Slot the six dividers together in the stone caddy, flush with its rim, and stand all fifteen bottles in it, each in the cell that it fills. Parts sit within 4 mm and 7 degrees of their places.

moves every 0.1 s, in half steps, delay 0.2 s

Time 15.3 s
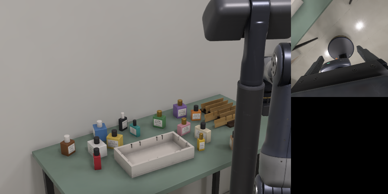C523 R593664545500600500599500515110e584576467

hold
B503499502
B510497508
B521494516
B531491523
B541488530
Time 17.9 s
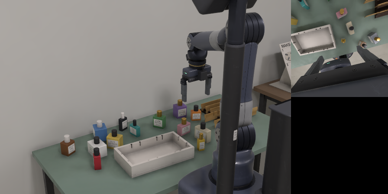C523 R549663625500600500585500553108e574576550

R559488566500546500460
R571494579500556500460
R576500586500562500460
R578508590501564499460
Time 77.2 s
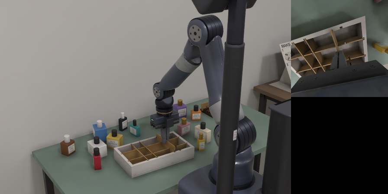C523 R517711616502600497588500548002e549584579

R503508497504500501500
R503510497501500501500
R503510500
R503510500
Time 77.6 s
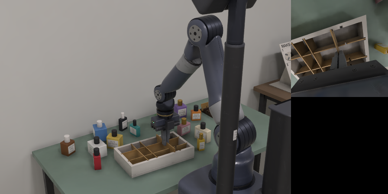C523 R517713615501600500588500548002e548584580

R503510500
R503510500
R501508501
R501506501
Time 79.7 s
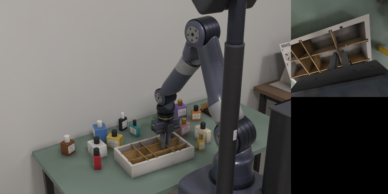C523 R517716615500600500588500548013e546585581

R508466509500504500500
R514462523500510500500
R530464551501520501500
R545470579504530501504
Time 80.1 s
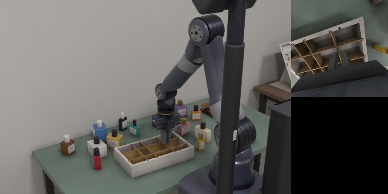C523 R519709618500600500589500545013e551583578

R554476596506538502500
R556480600507540501500
R560484604506540500500
R562488605506540500500
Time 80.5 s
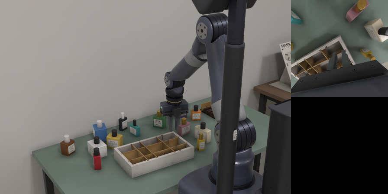C523 R530703637499600503598500520017e557583583

R559492605506542500500
R560494604507542498500
R562494605507542498500
R562496605507540498500
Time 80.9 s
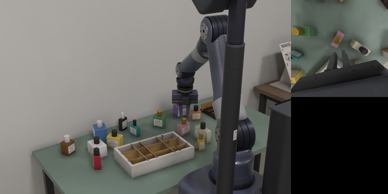C523 R544701660501600507599500489017e561587594

R560498607507540498500
R559500603505540497500
R562502602505542497500
R562504605505542497500
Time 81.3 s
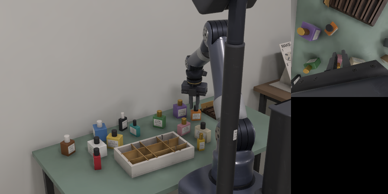C523 R559701685506599510589499455017e564595607

R559506603505540497500
R560508601507540495500
R560512598507540495500
R555514594505536497500
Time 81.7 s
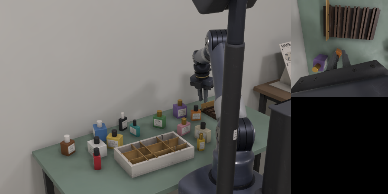C523 R572702705511599511574499432017e569609622

R547518579504530496500
R536520562503524497500
R522518538503516497500
R513516519501508499500
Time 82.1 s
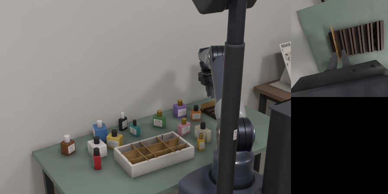C523 R583706723516598509555499417017e572630635

R505508507503504500500
hold
hold
hold
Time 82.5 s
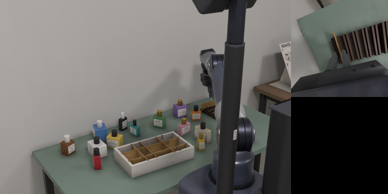C523 R585709726517598510552500414017e573635637

hold
hold
R500496497
R498496496
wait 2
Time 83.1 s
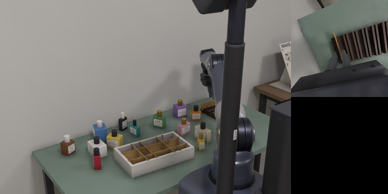C523 R584708725517598510552500414017e573634637

R501498499
hold
R501506499
R501516499
R500524497
R500526497
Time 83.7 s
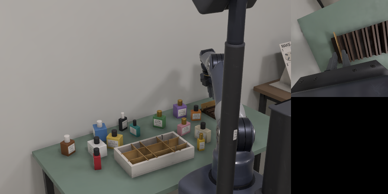C523 R584710726517598510552500414017e573635637

R500522497
R501514499
R501506499
hold
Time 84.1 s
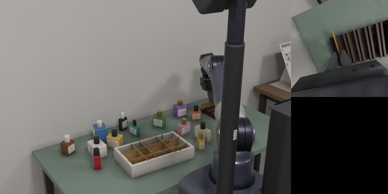C523 R584715726517598510552500414017e573637638

R500498497500500500483
hold
hold
hold
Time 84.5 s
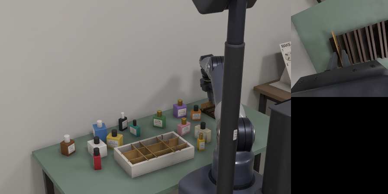C523 R584716726517598510552499414008e573637638

hold
hold
R501484499
R498466496500498500500
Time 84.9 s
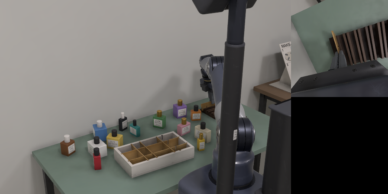C523 R584716726517598510552499414002e573637638

R492440485500494500500
R484426470500488500500
R471424442500478500500
R457432419500468500500
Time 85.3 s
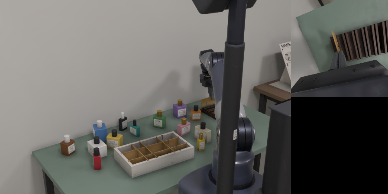C523 R583705723516598511556500417002e572628634

R449442404500462500500
R447456400499460501500
R445466396499460501500
R445474396499460499500
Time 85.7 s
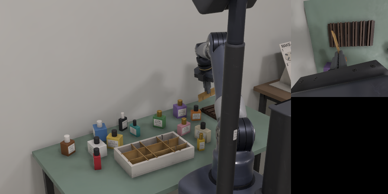C523 R572692704513598515576500436002e568603616

R444478394499458499500
R444482394499458501500
R442488393499456501500
R444492394497458500500
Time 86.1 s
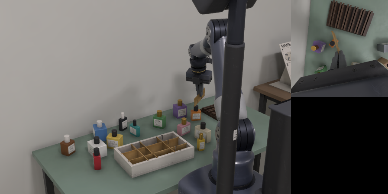C523 R557687678507598519594500467002e565588597

R444494394497458500500
R444498394499456501500
R444504394499458501500
R444510394497458500500
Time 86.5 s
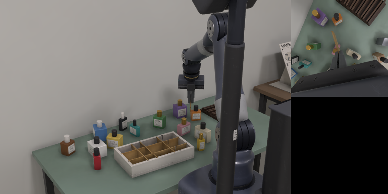C523 R545686658501598520600499495002e564581579

R442516393499456499500
R443522396500458500500
R447532403499460501500
R452540412499464501500
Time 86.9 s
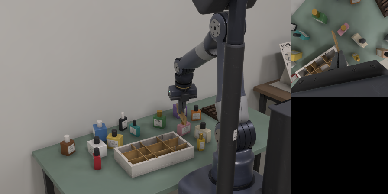C523 R532690635496598520596498527002e565577566

R463546436499474501500
R475548456499482501500
R487540478
R497526495499498501500
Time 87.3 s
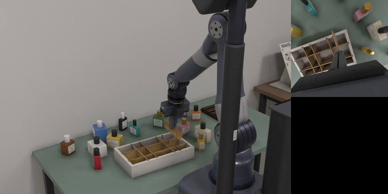C523 R524699620492598518588499547002e562578566

R500514500
hold
hold
hold
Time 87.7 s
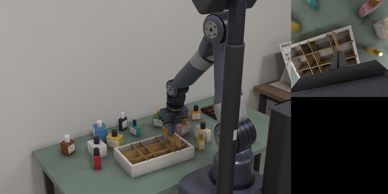C523 R523703619491598517588500548002e560578568

hold
hold
R501500501
hold
R501500501
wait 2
R501502501499498499500
R501506501497498497500
R500510500494500498500
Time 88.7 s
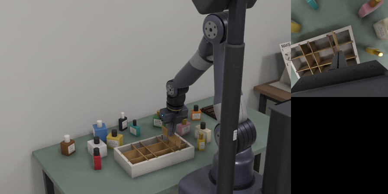C523 R523703619491598517587500549002e560579569

R501512499
R501510501499500499500
R501510501499500499500
R500510500499500499500
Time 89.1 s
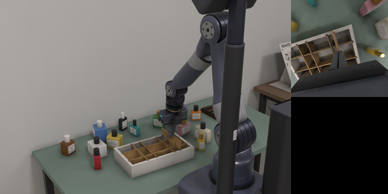C523 R523706620493599514587500548002e558579572

R500510500499500499500
R500510500
R503510500
R503510500
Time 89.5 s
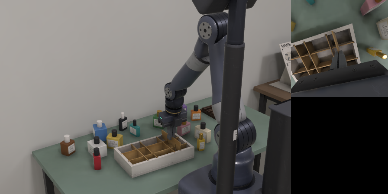C523 R523708620493599513587499548002e556580574

R500506503
R499504501501500501500
R500504500504500504500
R500506500506500502500
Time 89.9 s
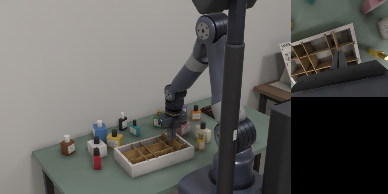C523 R523710620493599514587500548002e555581575

R501508499506500502500
R501510499
R503512500
R503512500
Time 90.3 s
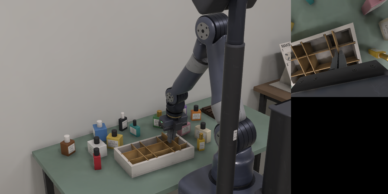C523 R523712619491598517587499548002e554581575

R503510500
R503510500
R503510500
R501508501
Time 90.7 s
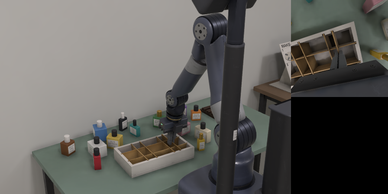C523 R523714619491598517587499549002e553582578

hold
hold
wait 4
R501500501500500500511
hold
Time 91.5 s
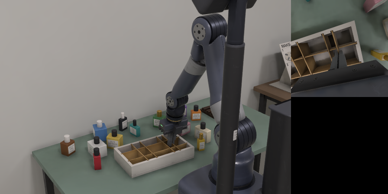C523 R523715619491598517587499548002e552583578

hold
R501498499
R501494499
R501484499
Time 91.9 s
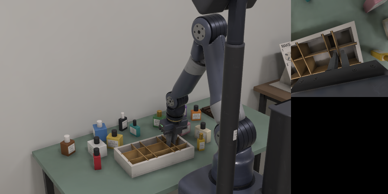C523 R523715620491598517587499548013e552583578

R497472500500498500500
R483456504499494499500
R462448509497488497525
R430452516494476498500
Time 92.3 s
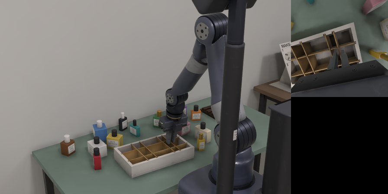C523 R521709620491598517586499550013e555581574

R405462520491468495500
R392470525493462493500
R390478525493462493500
R390486525493462493500
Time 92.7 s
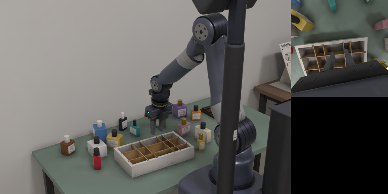C523 R502700625492599510573499568038e549582576

R391492524494462492500
R395496522494464492500
R402500523495466493500
R419506519497472495500
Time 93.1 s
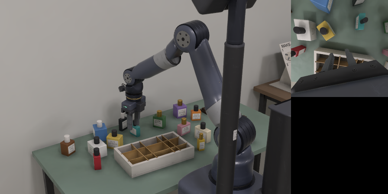C523 R475698631498600502548500588038e533592584

R440510514498478496500
R465510509499486499500
R483510504
R496504502500498500500
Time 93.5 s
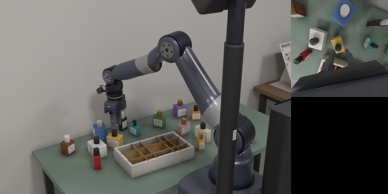C523 R464700634501600500535500594038e523601589

hold
R503498500
hold
hold
hold
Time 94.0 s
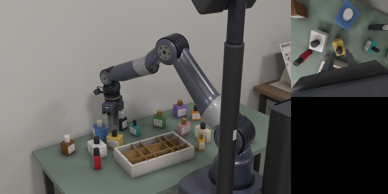C523 R463701634501600500534500594038e522602589

hold
R504496498
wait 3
R503508500
R503518500
R503530500
